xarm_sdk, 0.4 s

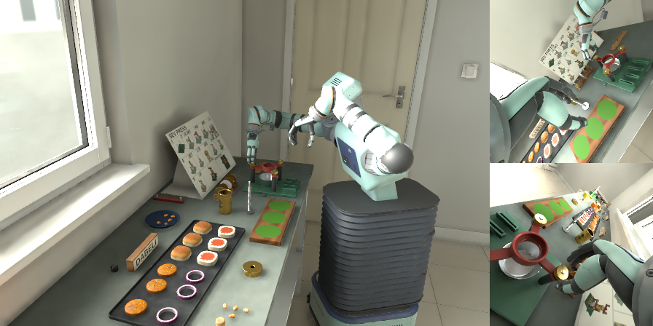R 547 -103 921, 0 0 -100, 43 90 0, 40, tips 12 13 104, 18 66 105, 3 66 105. L 431 202 1090, 0 0 -100, -76 65 0, 40, tips 13 -13 105, 18 -66 106, 3 -66 105. Base. Camera 871 1494 1531, -17 -92 -36, -98 17 1
right.set_servo_cartesian([546.9, -102.6, 920.6, 179.8, -0.3, 154.6])
right.set_gripper_position(423)
right.move_thumb(12.3, 13.1, 104.1)
right.move_index(18.1, 66.1, 105.2)
right.move_middle(3.4, 65.5, 105.0)
left.set_servo_cartesian([431.1, 201.9, 1089.6, -179.8, -0.2, -130.5])
left.set_gripper_position(423)
left.move_thumb(12.7, -13.0, 104.8)
left.move_index(18.0, -65.6, 105.5)
left.move_middle(3.2, -65.9, 105.4)
base.move(0.0, 0.0, 0.0)

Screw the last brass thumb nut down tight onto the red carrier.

right.set_servo_cartesian([547.2, -101.3, 907.9, 180.0, -0.1, 154.6])
right.set_gripper_position(425)
right.move_thumb(12.3, 13.3, 104.1)
right.move_index(18.0, 66.7, 105.0)
right.move_middle(3.4, 65.2, 105.0)
left.set_servo_cartesian([431.0, 201.7, 1089.6, -179.9, -0.1, -130.5])
left.set_gripper_position(424)
left.move_thumb(12.8, -13.0, 104.8)
left.move_index(17.9, -65.2, 105.5)
left.move_middle(3.2, -65.2, 105.4)
base.move(0.0, -0.3, 0.0)
